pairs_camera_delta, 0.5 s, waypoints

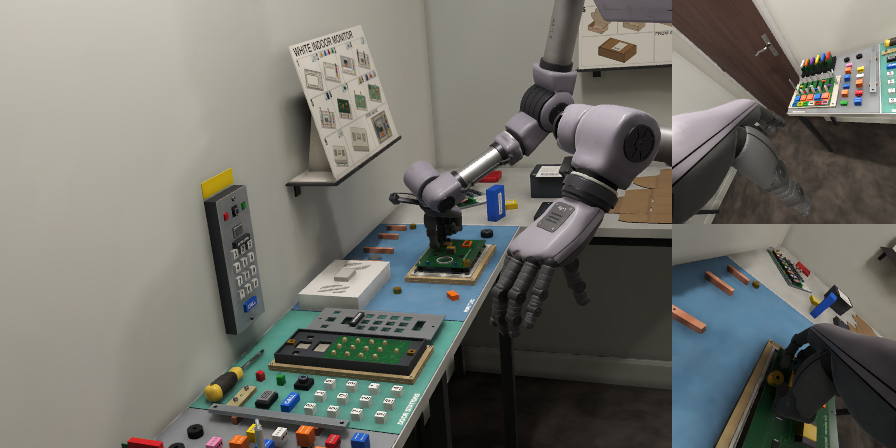R 253 54 1975, 12 95 29, 45 -31 84, 10, tips 15 29 109, 22 63 109, 5 44 74, -11 40 66, -27 38 59. L 252 103 986, 11 95 30, 93 -21 31, 96, tips 15 12 123, 26 -105 124, 5 -106 125, -16 -106 122, -40 -102 103. Base. Camera 706, -11 -95 -30

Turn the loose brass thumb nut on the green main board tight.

R: position x=-30 y=+7 z=-10 rotation rx=+0.1 ry=+0.2 rz=+0.3 grip=-2 thumb thumb_x=+4 thumb_y=+3 thumb_z=+0 index index_x=+0 index_y=+1 index_z=+1 middle middle_x=+0 middle_y=+0 middle_z=-1 ring ring_x=+0 ring_y=+0 ring_z=-1 little little_x=+0 little_y=+0 little_z=+0 | L: position x=-1 y=+0 z=+0 rotation rx=+0.0 ry=+0.0 rz=+0.1 | base forward=+0 left=+0 turn_left=+0.0
